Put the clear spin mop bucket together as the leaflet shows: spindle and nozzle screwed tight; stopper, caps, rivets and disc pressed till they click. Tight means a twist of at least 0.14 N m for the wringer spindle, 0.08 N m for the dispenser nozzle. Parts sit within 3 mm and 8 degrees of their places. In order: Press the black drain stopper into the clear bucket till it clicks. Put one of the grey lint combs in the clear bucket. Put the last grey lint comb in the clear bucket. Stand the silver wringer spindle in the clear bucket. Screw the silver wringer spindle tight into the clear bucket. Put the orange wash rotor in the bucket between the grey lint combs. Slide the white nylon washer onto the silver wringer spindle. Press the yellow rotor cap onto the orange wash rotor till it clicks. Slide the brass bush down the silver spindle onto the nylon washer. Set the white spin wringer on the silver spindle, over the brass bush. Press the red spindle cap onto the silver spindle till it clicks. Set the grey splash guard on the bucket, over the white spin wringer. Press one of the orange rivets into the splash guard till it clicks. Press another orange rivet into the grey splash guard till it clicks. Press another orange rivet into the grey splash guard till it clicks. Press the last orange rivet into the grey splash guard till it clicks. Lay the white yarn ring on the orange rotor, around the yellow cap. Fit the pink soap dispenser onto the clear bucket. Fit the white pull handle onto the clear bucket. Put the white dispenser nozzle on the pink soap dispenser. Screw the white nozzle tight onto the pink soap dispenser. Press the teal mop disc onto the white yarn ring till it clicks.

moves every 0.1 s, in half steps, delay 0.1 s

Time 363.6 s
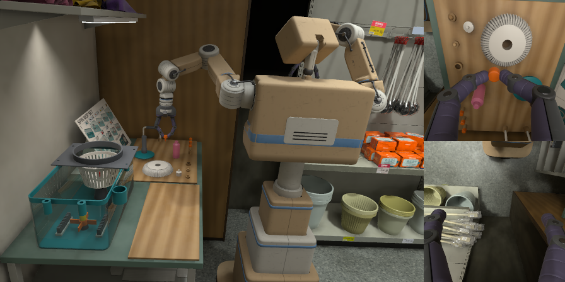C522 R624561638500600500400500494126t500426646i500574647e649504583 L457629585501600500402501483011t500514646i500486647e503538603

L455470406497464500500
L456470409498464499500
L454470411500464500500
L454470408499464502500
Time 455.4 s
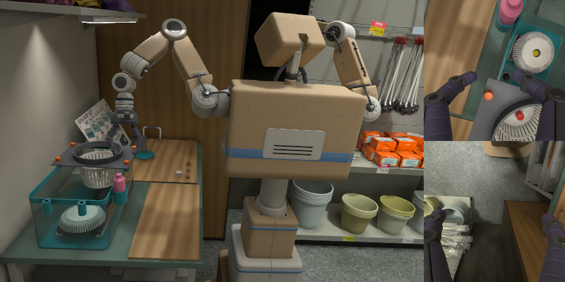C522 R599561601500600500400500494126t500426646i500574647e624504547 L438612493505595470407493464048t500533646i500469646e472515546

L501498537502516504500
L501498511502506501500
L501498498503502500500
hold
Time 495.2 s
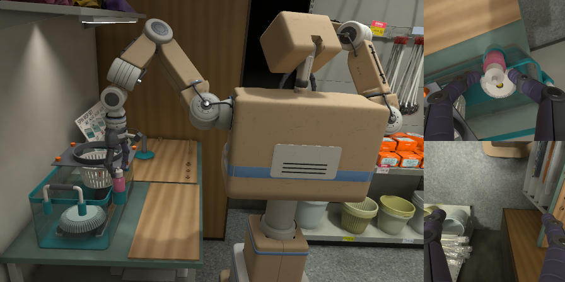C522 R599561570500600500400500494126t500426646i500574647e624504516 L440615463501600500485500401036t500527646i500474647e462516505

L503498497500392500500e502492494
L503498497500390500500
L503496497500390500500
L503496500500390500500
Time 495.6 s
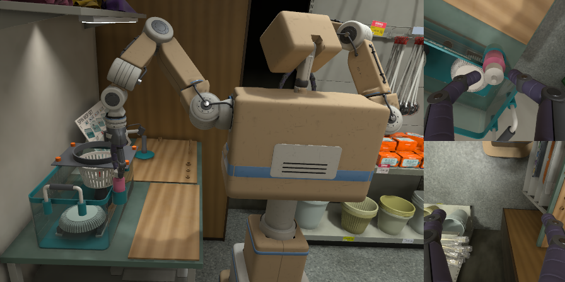C522 R599561570500600500400500494126t500426646i500574647e624504516 L440615463500600500561500421036t500527646i500474647e462515504

L503498500500394500500
L501498498499418502500
L503498497499460502500
L503496497502490501500
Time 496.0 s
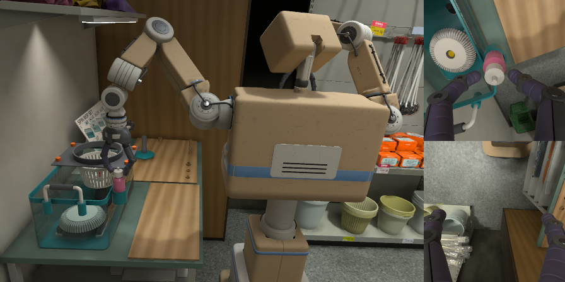C522 R599561570500600500400500494126t500426646i500574647e624504516 L440615463500600499596500474036t500527646i500474647e463515504

hold
L503496497500500500500
hold
Lt500498500i500502500
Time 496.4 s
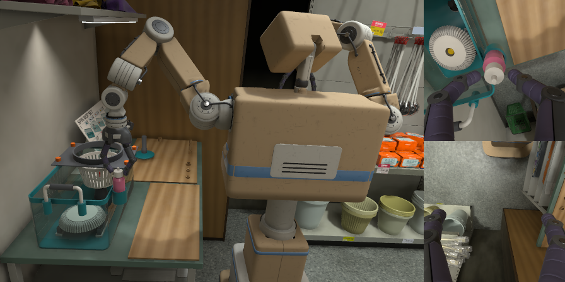C522 R599561570500600500400500494126t500426646i500574647e624504516 L440615463500600500597500475036t500527646i500474647e463515504

Lt500494500i500506500
hold
Lt500494500i500506500
Lt500494500i500506500
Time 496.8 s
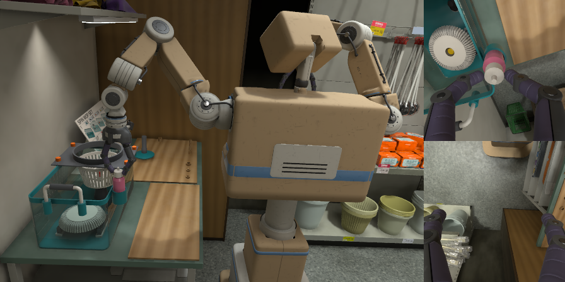C522 R599561570500600500400500494126t500426646i500574647e624504516 L440615463500600500597500475026t500521646i500479647e463515504

Lt500499499i500502499
L501500498t500488495i500519493
L501504498t500477489i500533483
Lt500471484i500541475
L504504498t500471485i500540476
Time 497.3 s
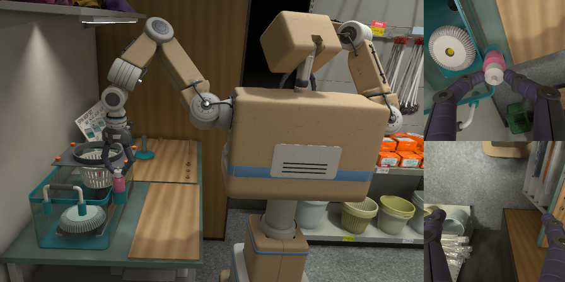C522 R599561570500600500400500494126t500426646i500574647e624504516 L440615463500600500597500475021t500519646i500482646e462515504

hold
hold
L501502498
L501502498500528500500
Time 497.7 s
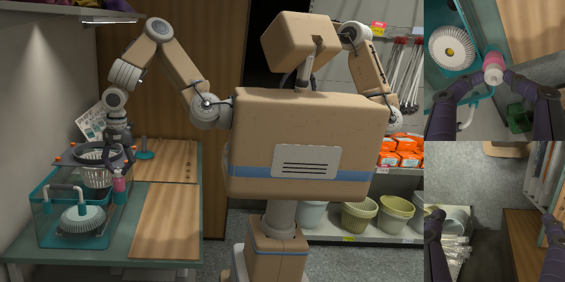C522 R599561570500600500400500493126t500426646i500574647e624504516 L440616463500600500597500475020t500518645i500482646e462516504

L501502498500574500500
L501502498501604498500
L503504500501614498500
L503502500500616500500
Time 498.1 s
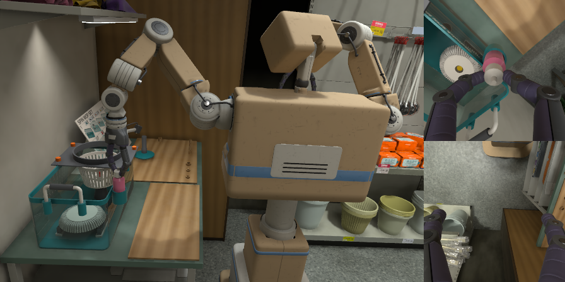C522 R599561570500600500400500494126t500426646i500574647e624504516 L440616463500600500577500436020t500518645i500482646e462516504

L504502498500616500500
L504504498500614500500
L504502498501614498500
L504502498501616498500
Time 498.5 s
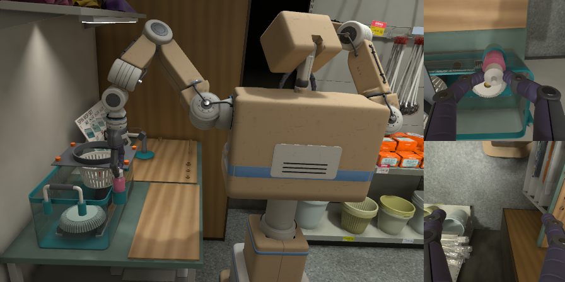C522 R599561570500600500400500494126t500426646i500574647e624504516 L440616463500600500494500400020t500518645i500482646e461517505

L504504498500618500500
L504504498500614500500
L504502498500616500500
L504502498500616500500
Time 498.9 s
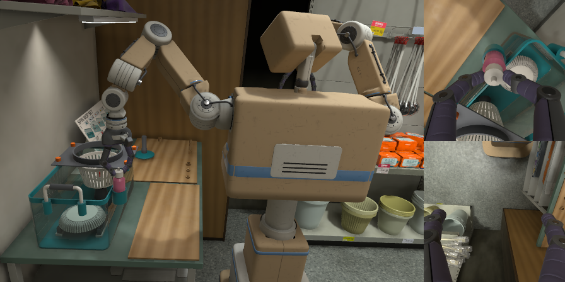C522 R599561570500600500400500494126t500426646i500574647e624504516 L440616463500600500429500430020t500518645i500482646e461518506

L503502497500616500500
L503502497501614498500
L505504497501614498500
L505502497500614500500
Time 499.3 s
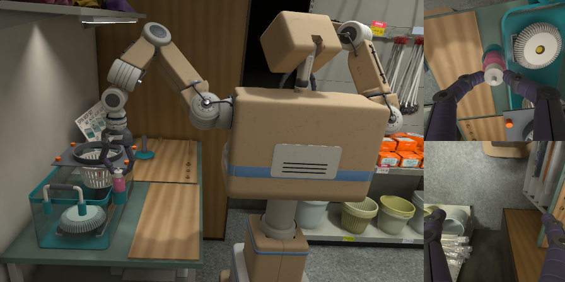C522 R599561570500600500400500494126t500426646i500574647e624504516 L440616463500600500400500506020t500518645i500482646e460519506

L503502497500614500500
L503502497500616500500
L504502495500614500500
L504504495500614500500
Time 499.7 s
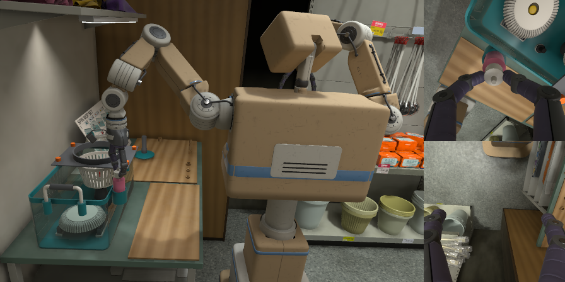C522 R599561570500600500400500494126t500426646i500574647e624504516 L440616463500600500445500584020t500518645i500482646e460520507

L503502497501616498500
L503502497501618498500
L501504496500614500500
L503502497502602501500
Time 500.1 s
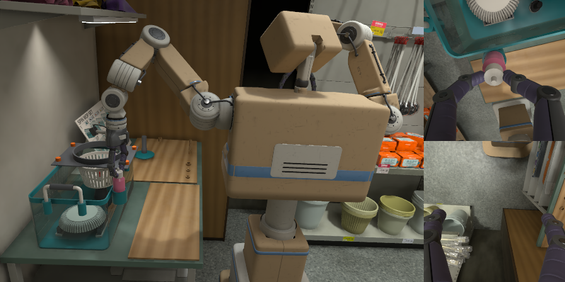C522 R599561570500600500400500494126t500426646i500574647e624504516 L440616463500600500515500599020t500518645i500482646e459521507

L503502497500582500500
L503502497500554500500
hold
hold
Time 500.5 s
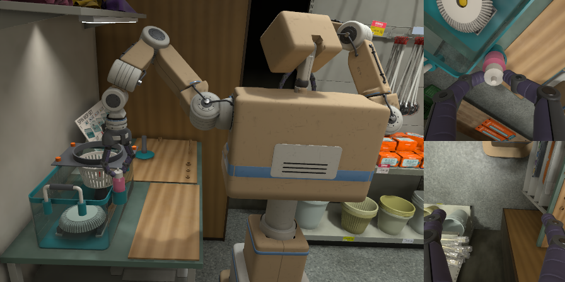C522 R599561570500600500400500494126t500426646i500574647e624504516 L440616463500600500569500572020t500518645i500482646e459522508

L503498497t500474487i500539478
Lt500487495i500520492
Lt500501500i500500501
Lt500502500i500498500
Lt500504500i500496500
Lt500505500i500494500
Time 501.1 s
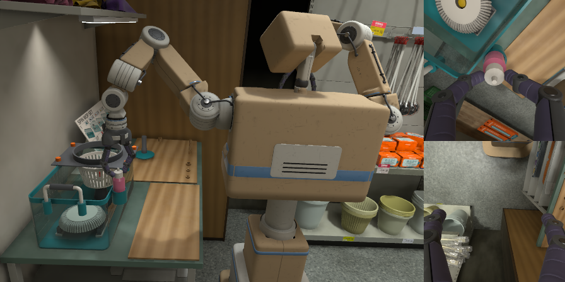C522 R599561570500600500400500494126t500426646i500574647e624504516 L440616463500600500570500572025t500521645i500480646e459522508

Lt500506500i500494500
Li500496500
Lt500501500
L501496498500476500500
